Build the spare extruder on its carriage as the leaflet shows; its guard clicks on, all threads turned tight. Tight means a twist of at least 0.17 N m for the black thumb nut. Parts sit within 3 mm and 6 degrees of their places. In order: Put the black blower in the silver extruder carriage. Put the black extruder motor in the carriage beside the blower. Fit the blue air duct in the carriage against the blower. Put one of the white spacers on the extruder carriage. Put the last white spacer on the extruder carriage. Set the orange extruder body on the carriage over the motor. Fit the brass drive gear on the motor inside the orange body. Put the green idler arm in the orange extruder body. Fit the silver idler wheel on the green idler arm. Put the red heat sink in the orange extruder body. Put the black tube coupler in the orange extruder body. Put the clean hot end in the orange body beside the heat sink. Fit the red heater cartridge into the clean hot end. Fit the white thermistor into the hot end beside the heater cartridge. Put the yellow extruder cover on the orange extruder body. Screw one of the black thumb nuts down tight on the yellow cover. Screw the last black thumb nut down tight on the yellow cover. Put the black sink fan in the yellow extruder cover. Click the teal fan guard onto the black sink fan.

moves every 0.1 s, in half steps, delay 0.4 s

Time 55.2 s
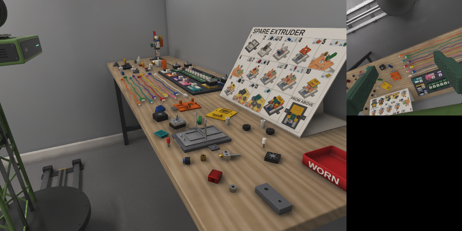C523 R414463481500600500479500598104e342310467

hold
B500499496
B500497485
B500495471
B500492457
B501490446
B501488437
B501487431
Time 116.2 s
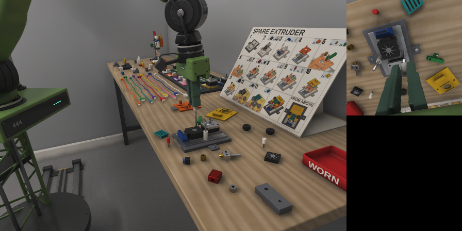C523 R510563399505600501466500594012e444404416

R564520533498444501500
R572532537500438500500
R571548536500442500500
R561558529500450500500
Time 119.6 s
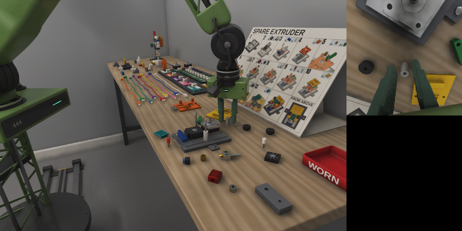C523 R536582413502600504409500542027e467425422

R500498500497526502500
R500508500497524502500
R498510501497520502500
R499508498498512501500
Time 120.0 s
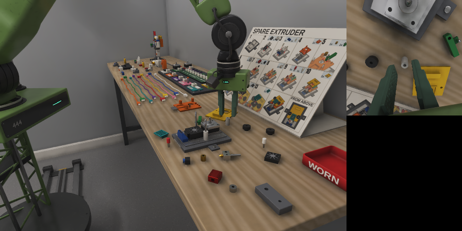C523 R536575413502600503412500548027e464421423

hold
hold
hold
R500510503
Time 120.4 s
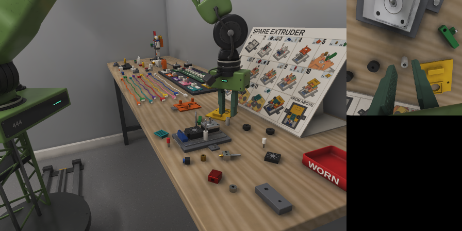C523 R536576413500600500422500563027e465422424

R500518503
R500520500
R500514500
R500508500
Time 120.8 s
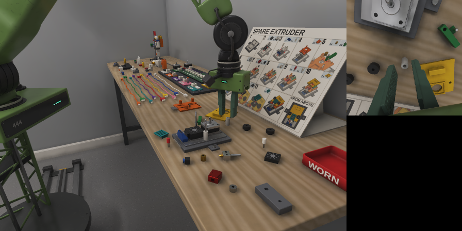C523 R536577413500600500423500564027e465422424

hold
hold
R500500500500500500482
hold
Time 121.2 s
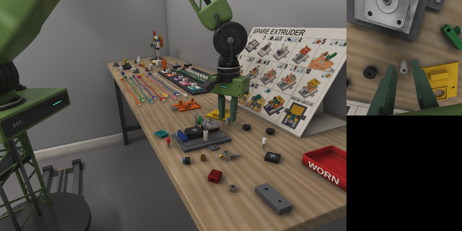C523 R536581413500600500423500564027e467425424

hold
hold
hold
hold
hold
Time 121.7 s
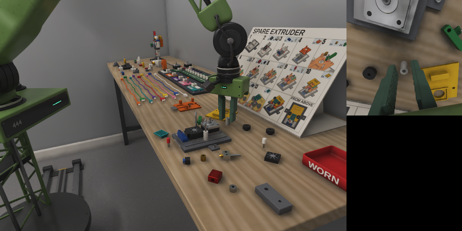C523 R536581413500600500423500564020e467425424

hold
R498480497500504500500
R491456495500508500500
R468434485500518500500
R445426472501532502500
R428426463500542500500
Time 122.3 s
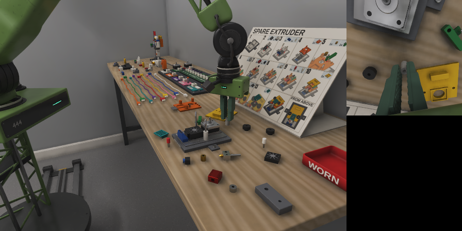C523 R536580413500600500424500565011e467425424

R421440460498546501500
R425464462498542501500
R438486467500536500500
R460506478501524502500
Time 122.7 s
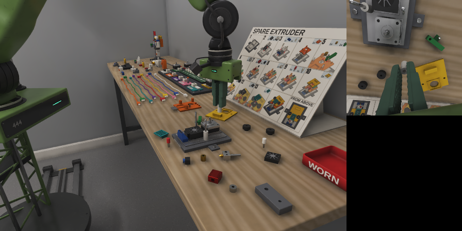C523 R527566408500600500437500578011e457415422

R480518490501512502500
R492516496
R496504498500502500500
hold
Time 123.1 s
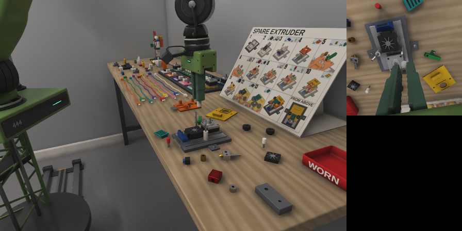C523 R512559400501600500463500593011e444404418

hold
hold
R502502499
R503504500498500501500
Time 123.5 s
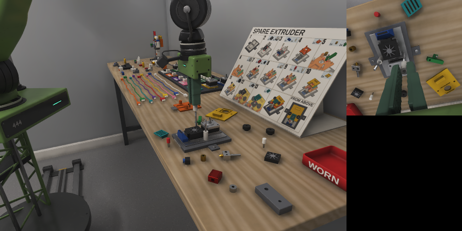C523 R510561400500600500466500594011e444404416

R503508500
R500510500
R499512498
R499516498
R499520498
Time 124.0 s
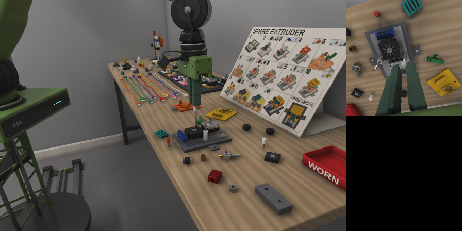C523 R510562399500600500466500594011e445405416

R500498500
hold
hold
hold
